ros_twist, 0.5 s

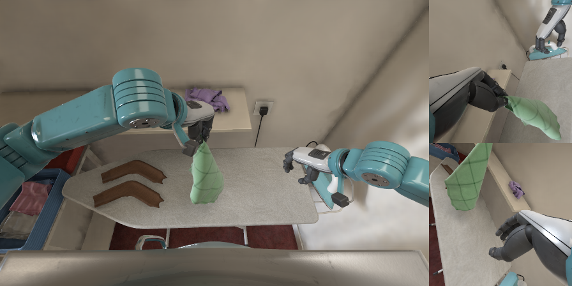R 334 -234 1192, 0 0 -100, 82 58 0, 31, tips 15 24 125, 21 70 126, 4 70 126. L 369 34 1318, 0 0 -100, -82 57 -1, 0, tips 15 -41 124, 21 -48 125, 4 -45 124. Base. Head 0 54. Camera 84 3 1698, 58 0 -81, 0 -100 0

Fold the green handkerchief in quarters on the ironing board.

right_twist: {linear: {x: 0.000, y: 0.000, z: 0.000}, angular: {x: 0.00, y: 0.00, z: 0.00}}
right_gripper: {position: 0.031}
right_thumb: {thumb_x: 0.000, thumb_y: 0.000, thumb_z: 0.000}
right_index: {index_x: 0.000, index_y: 0.000, index_z: 0.000}
right_middle: {middle_x: 0.000, middle_y: 0.000, middle_z: 0.000}
left_twist: {linear: {x: 0.000, y: -0.001, z: 0.000}, angular: {x: 0.00, y: 0.00, z: 0.00}}
left_gripper: {position: 0.000}
left_thumb: {thumb_x: 0.000, thumb_y: 0.000, thumb_z: 0.000}
left_index: {index_x: 0.000, index_y: 0.000, index_z: 0.000}
left_middle: {middle_x: 0.000, middle_y: 0.000, middle_z: 0.000}
cmd_vel: {linear: {x: 0.000, y: -0.001}, angular: {z: -0.001}}
head: {pan: 0.00, tilt: 0.00}
